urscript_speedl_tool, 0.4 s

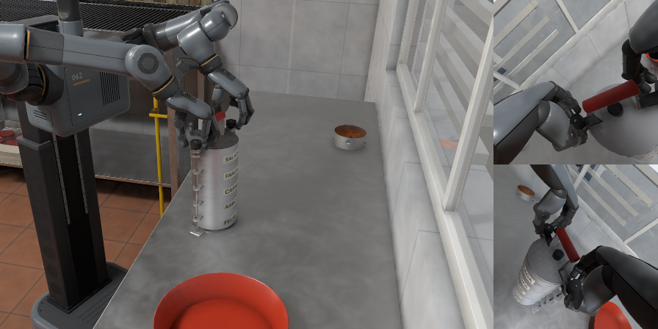R -103 499 1032, 0 100 0, 100 0 8, 32, tips 16 22 124, 26 70 125, 6 71 125, -13 40 62. L -25 499 1158, -1 100 0, -96 -1 29, 32, tips 17 -23 123, 26 -71 125, 6 -71 125, -13 -42 61. Base. Camera 764, 2 47 88, 100 -3 0

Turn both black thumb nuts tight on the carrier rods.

speedl(in_tool([0.000, 0.000, 0.000, 0.00, 0.00, -0.26]), a=5) # right
rq_move(171) # right
set_thumb([0.000, 0.000, 0.000]) # right
set_index([0.000, 0.000, 0.000]) # right
set_middle([0.000, 0.000, 0.000]) # right
set_ring([0.000, 0.000, 0.005]) # right
speedl(in_tool([-0.001, -0.001, -0.002, 0.01, -0.01, -0.94]), a=5) # left
rq_move(169) # left
set_thumb([0.000, 0.000, 0.000]) # left
set_index([0.000, 0.000, 0.000]) # left
set_middle([0.000, 0.000, 0.000]) # left
set_ring([0.000, 0.003, 0.010]) # left
set_base([0.000, 0.000, 0.000])
